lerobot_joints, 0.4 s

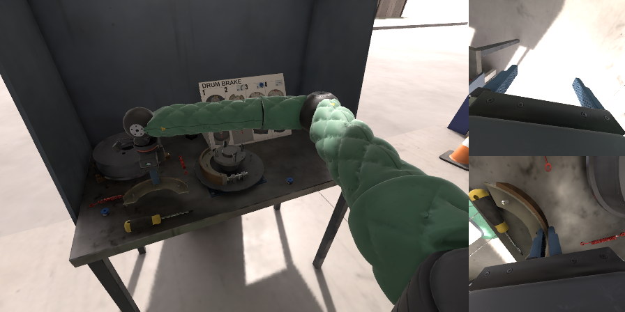R joints 84 36 -90 104 -96 88 -10, 755 -79 897, 0 0 -100, 98 -20 0, 8. L joints 124 89 -108 123 99 -103 35, 541 537 1097, 0 0 -100, 0 100 0, 110. Torso joints 627. Base. Head -29 36. Camera 139 -37 1401, 71 -39 -59, -48 -88 1
{"right_j1.pos": 84.3, "right_j2.pos": 36.2, "right_j3.pos": -89.8, "right_j4.pos": 104.4, "right_j5.pos": -95.9, "right_j6.pos": 87.9, "right_j7.pos": -10.0, "right_grip.pos": 8, "left_j1.pos": 124.2, "left_j2.pos": 89.0, "left_j3.pos": -108.0, "left_j4.pos": 123.3, "left_j5.pos": 99.2, "left_j6.pos": -103.0, "left_j7.pos": 35.2, "left_grip.pos": 100, "t1.pos": 626.7, "forward.pos": 0.0, "left.pos": 0.0, "turn_left.pos": 0.0, "pan.pos": -28.7, "tilt.pos": 35.8}

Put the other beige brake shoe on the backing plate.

{"right_j1.pos": 87.1, "right_j2.pos": 45.7, "right_j3.pos": -87.7, "right_j4.pos": 107.6, "right_j5.pos": -92.2, "right_j6.pos": 90.5, "right_j7.pos": 4.7, "right_grip.pos": 0, "left_j1.pos": 124.1, "left_j2.pos": 89.1, "left_j3.pos": -108.1, "left_j4.pos": 123.2, "left_j5.pos": 99.1, "left_j6.pos": -102.9, "left_j7.pos": 35.0, "left_grip.pos": 100, "t1.pos": 627.1, "forward.pos": 0.0, "left.pos": 0.1, "turn_left.pos": 0.0, "pan.pos": -28.6, "tilt.pos": 35.8}
